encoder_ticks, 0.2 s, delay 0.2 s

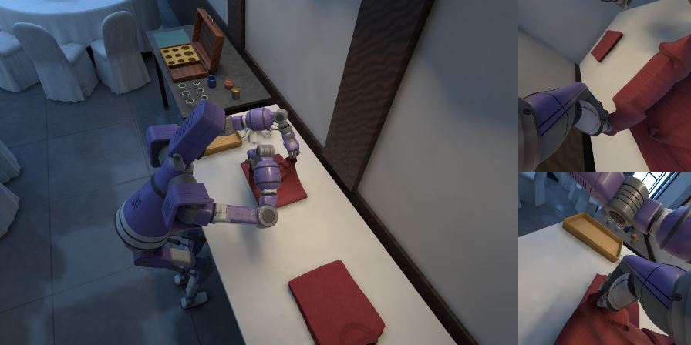R joints 98 21 -56 105 84 -83 -14, 444 61 165, 0 0 -100, 0 100 0, 2, tips 13 34 125, 22 51 126, 1 51 126, -12 49 122. L joints 110 19 -57 54 91 -78 -66, 665 59 163, 24 0 -97, 1 100 0, 0, tips 16 -39 125, 21 -52 126, 7 -52 126, -13 -47 122. Torso joints 380. Base. Camera -17 -995 1416, 29 60 -75, 92 -39 4
3168,2285,1412,3238,3009,1100,1888,2,13,34,125,22,51,126,1,51,126,-12,49,122,3298,2266,1397,2662,3083,1155,1302,0,16,-39,125,21,-52,126,7,-52,126,-13,-47,122,380,0,0,2048

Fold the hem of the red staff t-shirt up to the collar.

3167,2264,1401,3224,2994,1108,1892,0,21,79,101,18,23,111,6,37,118,-12,47,122,3288,2280,1403,2664,3086,1153,1286,0,21,-82,100,18,-24,111,5,-37,118,-13,-47,122,380,0,0,2048
